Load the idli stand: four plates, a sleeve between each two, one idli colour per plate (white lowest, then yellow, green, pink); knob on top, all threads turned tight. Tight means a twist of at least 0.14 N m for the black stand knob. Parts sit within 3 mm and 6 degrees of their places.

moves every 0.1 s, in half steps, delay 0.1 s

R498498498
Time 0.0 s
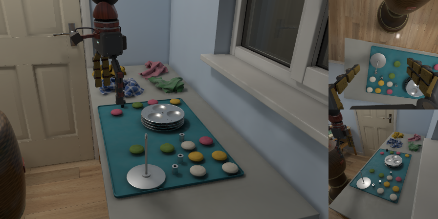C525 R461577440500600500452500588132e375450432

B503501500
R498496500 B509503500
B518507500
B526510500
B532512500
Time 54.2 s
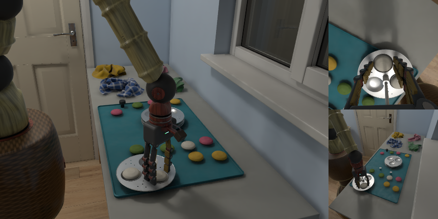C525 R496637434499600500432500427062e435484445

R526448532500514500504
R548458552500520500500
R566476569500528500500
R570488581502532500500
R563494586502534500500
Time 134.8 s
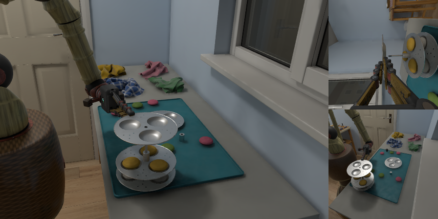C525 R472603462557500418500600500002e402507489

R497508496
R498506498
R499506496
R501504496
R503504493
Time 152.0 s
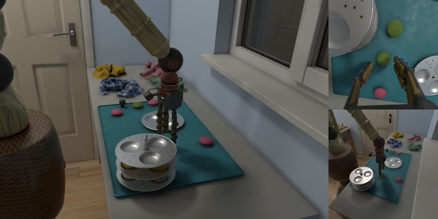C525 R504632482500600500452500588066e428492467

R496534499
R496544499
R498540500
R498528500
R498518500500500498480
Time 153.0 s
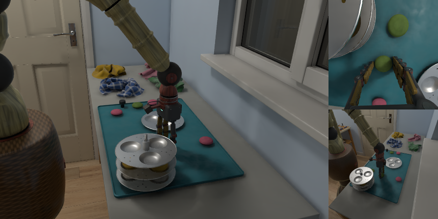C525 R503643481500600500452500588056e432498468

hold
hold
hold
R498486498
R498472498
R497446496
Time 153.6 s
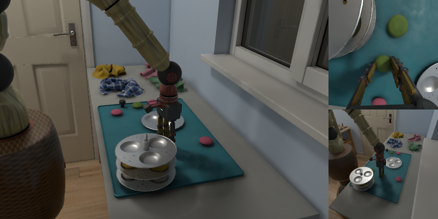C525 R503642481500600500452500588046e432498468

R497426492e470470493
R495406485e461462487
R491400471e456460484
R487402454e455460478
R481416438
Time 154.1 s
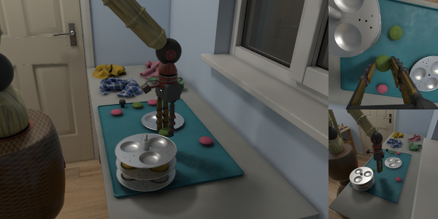C525 R502621477501600500452500588046e422488465

R476434423
R474452411
R474468411
R475480421
R484496446
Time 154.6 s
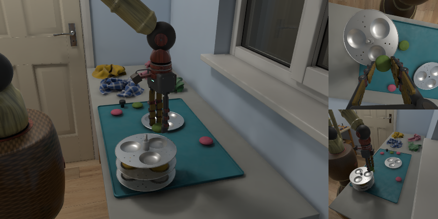C525 R496608456501600501452499588046e410480457

R491508471
hold
R498502498
hold
hold
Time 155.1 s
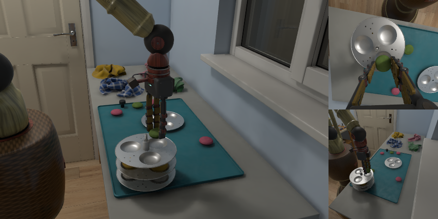C525 R494609451500600500452500588046e409480454

hold
hold
R496510501
R496524501
R496530499
R498526500
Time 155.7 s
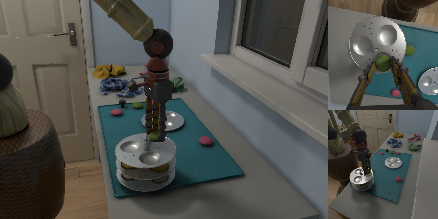C525 R494613451500600500452500588046e410481454

R498516500
R496510501500500500516
hold
R498500500
hold
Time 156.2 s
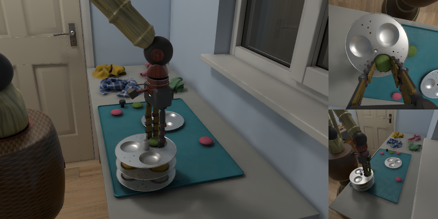C525 R494617450500600500452500588046e412482454

hold
hold
hold
hold
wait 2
R496486501
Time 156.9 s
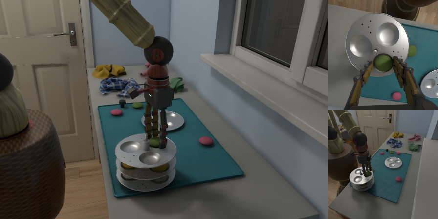C525 R494617450500600500452500588062e413483454

R497472505
R494458521
R488454545500502500504
R482470577500504500500
R475494598500504500500
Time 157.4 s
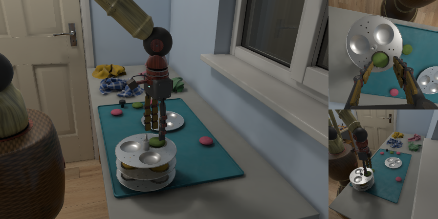C525 R493610455500600500452500588062e408480456

R475510606500504500500
R477512606500506500500
R474514604502506500500
R474514604502504500500
R474514604502504502500
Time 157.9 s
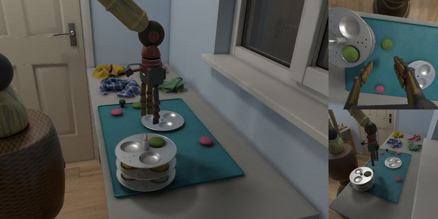C525 R488611482500600499456501590066e406479465

R477514606502506502500
R476514604
R476514604502504500500
R476514604504506499500e510522543
R477514606504506499500
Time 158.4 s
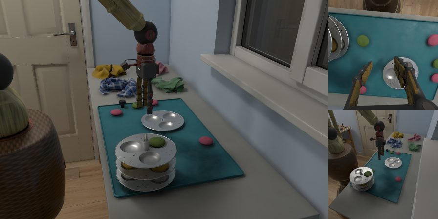C525 R481616510500600498460501592066e408481475

R476514604502504500500
R478512604502504500500
R476516602502506502500
R476514604
R478514604504504499500
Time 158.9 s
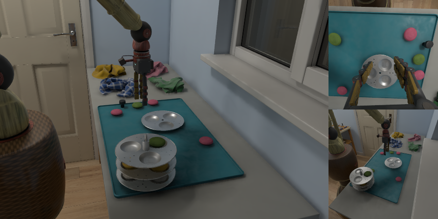C525 R475620538500600499465501594066e410487488

R478514604504506499500
R476516602502506500500
R478518600502504500500
R481526587502504500500
R486532568
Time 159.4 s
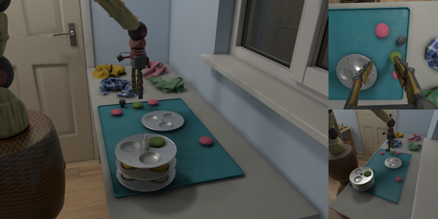C525 R469625566500600499469501595066e412494504

R491532538
R496524513
R500512498
hold
hold
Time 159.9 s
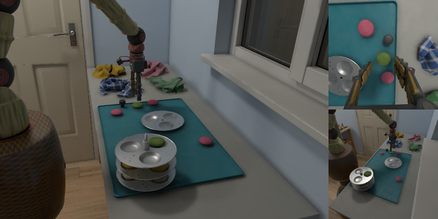C525 R467632576500600499470501596066e413500511

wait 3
R499496496
hold
R499496496
R499496496
hold
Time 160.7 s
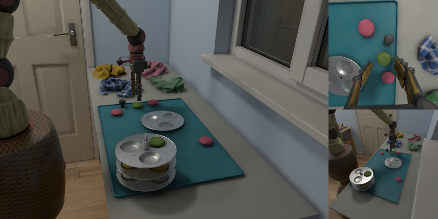C525 R468632575500600500470501596066e414500511

hold
R498514500
R496530501
R496540499500502502500
R498536498
R499528496502500500500
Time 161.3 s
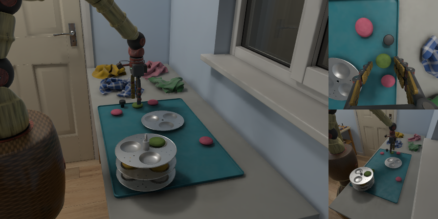C525 R467638576500600499471500596066e415503513

R500516498502500500480
R500506498
R500504498
hold
hold
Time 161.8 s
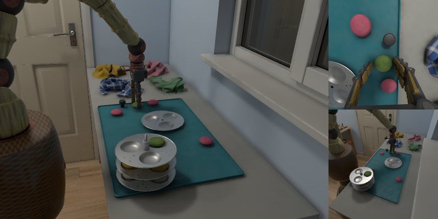C525 R467643576500600500471500596065e416506514

hold
hold
R497496496
hold
hold
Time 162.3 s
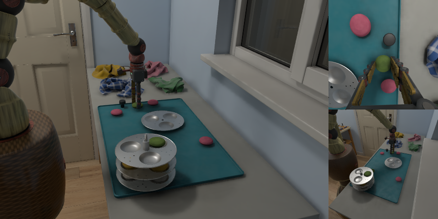C525 R467643576500600500471500596046e416506514

R500496498
hold
R500494498
R500484498
R499470494
R499448484
R500432467
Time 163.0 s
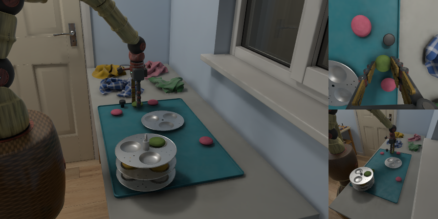C525 R467641576500600500471500596046e416504513

R503434436
R505450408
R506466391
R506472387
R506476387
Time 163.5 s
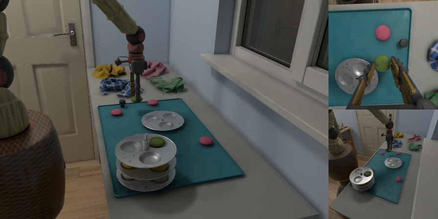C525 R468627558500600501471499596046e411492499

R506476387
R505476385
R505476385
R505476385
R505476385
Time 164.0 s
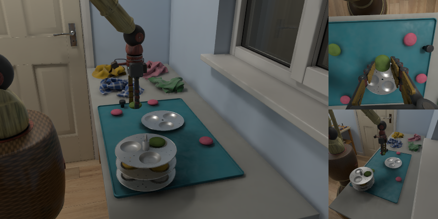C525 R469622528500600501471499596046e405483482

R505476385
R506476387
R508476387
R507478385
R505478385
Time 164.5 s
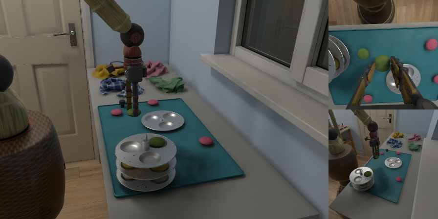C525 R471616499500600502471498596046e399477468

R505476385
R505476385
R507476385
R507476385
R506476387
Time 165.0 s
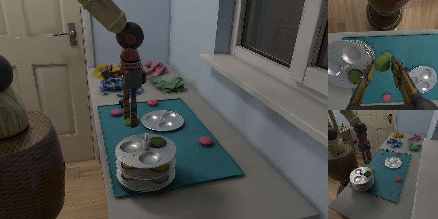C525 R472610469500600502471498596046e393474459

R504482398
R504488412
R503500440
R502508469
R500508490
